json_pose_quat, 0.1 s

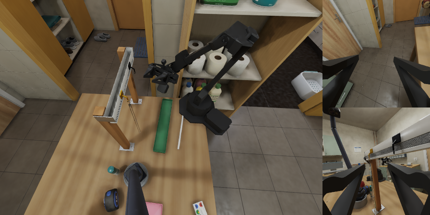R 203 -259 269, -16 92 35, 98 19 -6, 42. L 267 518 249, 86 -26 -45, -41 -86 -31, 66. Camera -108 -46 654, 40 -35 -85, -66 -75 0
{"right": {"position": [0.203, -0.259, 0.269], "rotation": [0.645, -0.380, -0.424, -0.510], "gripper": 0.042}, "left": {"position": [0.267, 0.518, 0.249], "rotation": [0.016, -0.807, 0.267, -0.526], "gripper": 0.066}}

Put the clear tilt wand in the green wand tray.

{"right": {"position": [0.181, -0.223, 0.255], "rotation": [0.679, -0.329, -0.413, -0.510], "gripper": 0.039}, "left": {"rotation": [0.016, -0.807, 0.267, -0.527]}}
